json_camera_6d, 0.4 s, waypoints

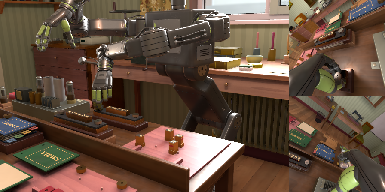R -313 -180 1066, 3 97 25, -74 20 -65, 96, tips 15 -12 123, 21 106 124, 4 106 125, -13 107 122, -28 104 102. L -176 39 1160, 3 97 25, 10 -25 96, 19, tips 23 -28 125, 23 -61 125, 6 -62 125, -10 -40 63, -21 -39 56. Base. Camera 375, -3 -97 -25
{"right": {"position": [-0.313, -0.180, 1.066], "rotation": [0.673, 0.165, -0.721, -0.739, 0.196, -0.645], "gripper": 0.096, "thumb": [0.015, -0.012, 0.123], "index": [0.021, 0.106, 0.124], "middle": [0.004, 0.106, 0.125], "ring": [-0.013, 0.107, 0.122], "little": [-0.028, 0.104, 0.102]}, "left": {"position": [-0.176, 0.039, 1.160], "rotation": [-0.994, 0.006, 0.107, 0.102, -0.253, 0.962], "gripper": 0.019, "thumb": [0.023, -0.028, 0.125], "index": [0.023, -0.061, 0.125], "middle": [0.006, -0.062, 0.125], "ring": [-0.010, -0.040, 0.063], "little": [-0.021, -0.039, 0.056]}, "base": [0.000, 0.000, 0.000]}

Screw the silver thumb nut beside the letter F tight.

{"right": {"position": [-0.312, -0.180, 1.066], "rotation": [0.673, 0.166, -0.720, -0.739, 0.196, -0.645], "gripper": 0.096, "thumb": [0.015, -0.012, 0.123], "index": [0.021, 0.106, 0.124], "middle": [0.004, 0.106, 0.125], "ring": [-0.013, 0.107, 0.122], "little": [-0.028, 0.104, 0.102]}, "left": {"position": [-0.173, 0.041, 1.159], "rotation": [-0.581, -0.180, 0.794, 0.813, -0.173, 0.555], "gripper": 0.000, "thumb": [0.016, -0.043, 0.121], "index": [0.023, -0.058, 0.124], "middle": [0.006, -0.057, 0.123], "ring": [-0.010, -0.040, 0.059], "little": [-0.021, -0.039, 0.054]}, "base": [0.000, 0.000, -0.001]}
